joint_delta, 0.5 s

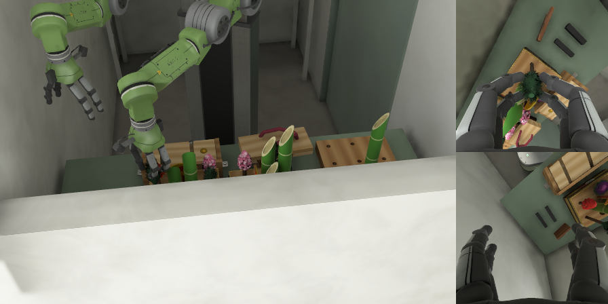R joints -5 6 76 32 118 150 41, 564 -154 304, 0 0 -100, 14 99 0, 126, tips 18 -74 147, 18 74 147, -18 74 147, -18 -74 147. L joints -10 28 51 16 39 -116 110, 632 102 212, 0 0 -100, -47 -88 0, 23, tips 19 19 146, 18 -20 146, -18 -20 146, -18 19 146. Torso joints 800. Base. Camera 1433 644 1188, -66 -27 -70, -35 94 -3

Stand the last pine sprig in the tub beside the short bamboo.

L500501487503492515492485t500492497i502512496m502513496r502487496 B500500500
